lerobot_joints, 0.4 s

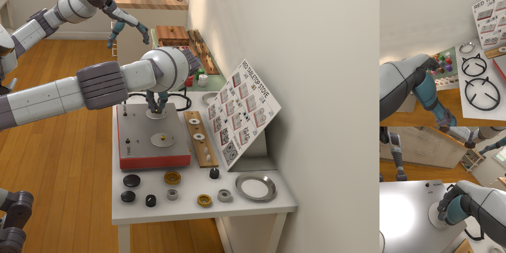R joints 149 13 -116 74 -26 75 92, 742 105 90, 0 -3 -100, -67 74 -2, 3, tips 21 46 153, 33 68 154, 9 71 154. L joints 129 76 -59 121 73 -100 57, 643 415 244, 1 0 -100, -94 -34 -1, 119, tips 22 29 142, 30 -145 144, 6 -145 145. Torso joints 268. Base. Camera 576 -1195 843, 19 82 -53, 98 -18 8
{"right_j1.pos": 149.2, "right_j2.pos": 12.8, "right_j3.pos": -116.3, "right_j4.pos": 73.5, "right_j5.pos": -25.6, "right_j6.pos": 74.8, "right_j7.pos": 91.9, "right_grip.pos": 2, "right_thumb_x.pos": 20.7, "right_thumb_y.pos": 46.1, "right_thumb_z.pos": 153.2, "right_index_x.pos": 33.4, "right_index_y.pos": 67.8, "right_index_z.pos": 154.4, "right_middle_x.pos": 8.8, "right_middle_y.pos": 70.6, "right_middle_z.pos": 154.4, "left_j1.pos": 128.9, "left_j2.pos": 75.7, "left_j3.pos": -59.1, "left_j4.pos": 120.5, "left_j5.pos": 73.4, "left_j6.pos": -100.2, "left_j7.pos": 57.5, "left_grip.pos": 100, "left_thumb_x.pos": 21.6, "left_thumb_y.pos": 28.6, "left_thumb_z.pos": 142.3, "left_index_x.pos": 29.8, "left_index_y.pos": -144.6, "left_index_z.pos": 144.4, "left_middle_x.pos": 5.8, "left_middle_y.pos": -145.5, "left_middle_z.pos": 145.0, "t1.pos": 268.1, "forward.pos": 0.0, "left.pos": 0.0, "turn_left.pos": 0.0}

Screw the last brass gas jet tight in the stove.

{"right_j1.pos": 160.9, "right_j2.pos": 18.3, "right_j3.pos": -128.4, "right_j4.pos": 92.2, "right_j5.pos": -24.9, "right_j6.pos": 38.5, "right_j7.pos": 129.0, "right_grip.pos": 3, "right_thumb_x.pos": 20.6, "right_thumb_y.pos": 45.2, "right_thumb_z.pos": 153.4, "right_index_x.pos": 33.6, "right_index_y.pos": 69.0, "right_index_z.pos": 154.5, "right_middle_x.pos": 8.9, "right_middle_y.pos": 70.4, "right_middle_z.pos": 154.0, "left_j1.pos": 128.9, "left_j2.pos": 75.5, "left_j3.pos": -59.1, "left_j4.pos": 120.3, "left_j5.pos": 73.3, "left_j6.pos": -100.3, "left_j7.pos": 57.4, "left_grip.pos": 100, "left_thumb_x.pos": 21.5, "left_thumb_y.pos": 29.6, "left_thumb_z.pos": 142.3, "left_index_x.pos": 29.8, "left_index_y.pos": -144.7, "left_index_z.pos": 143.8, "left_middle_x.pos": 5.8, "left_middle_y.pos": -145.9, "left_middle_z.pos": 144.9, "t1.pos": 267.8, "forward.pos": 0.0, "left.pos": 0.1, "turn_left.pos": 0.0}
